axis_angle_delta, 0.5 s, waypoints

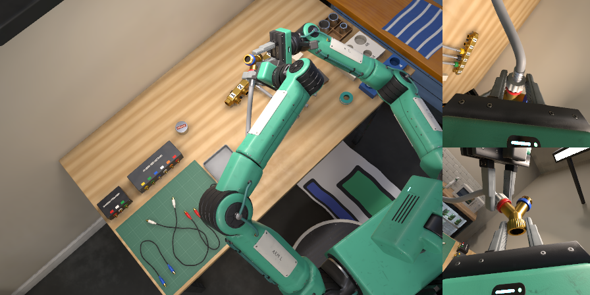R 686 -4 1339, -4 94 35, 48 -29 83, 33. L 640 50 1347, 70 28 -66, 45 54 71, 34. Camera 150 370 2332, 35 -12 -93, -57 -82 -11

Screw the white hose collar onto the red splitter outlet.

right position: 0.0 0.0 -0.1; rotation: -0.47 0.69 -0.55 0.4; gripper: 0.0
left position: -0.1 -0.2 0.3; rotation: 0.74 -0.67 0.05 30.9; gripper: 2.9
